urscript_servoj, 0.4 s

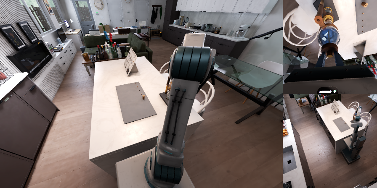R joints 28 19 -16 80 19 50 -25, 566 -375 396, 51 -23 -83, 41 91 0, 29. Torso joints 605. Base. Head -19 42. Camera 2 123 713, 70 -24 -67, -32 -95 0
servoj([0.4865, 0.3338, -0.2743, 1.3887, 0.3276, 0.8769, -0.4351])
rq_move(189)
set_torso([0.605])
set_base([0.000, 0.000, 0.0000])
set_head([-0.3291, 0.7396])

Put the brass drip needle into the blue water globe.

servoj([0.4852, 0.3252, -0.2760, 1.3852, 0.3237, 0.8872, -0.4315])
rq_move(177)
set_base([0.000, 0.000, 0.0005])
